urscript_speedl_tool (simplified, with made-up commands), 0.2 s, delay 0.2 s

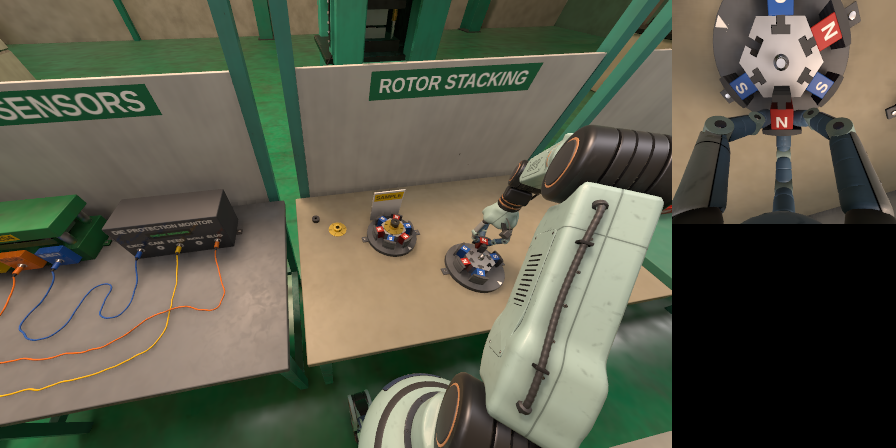R 504 617 464, -3 100 -5, -63 2 78, 20, tips 0 -22 145, 15 8 146, -13 7 144. Base. Camera 700, 0 76 65, 100 0 0

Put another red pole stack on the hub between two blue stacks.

speedl(in_tool([0.001, 0.003, 0.038, 0.00, 0.00, 0.00]), a=5)
rq_move(247)
set_thumb([0.000, 0.000, 0.000])
set_index([0.000, 0.000, 0.000])
set_middle([0.000, 0.000, 0.000])
set_base([0.000, 0.000, 0.00])
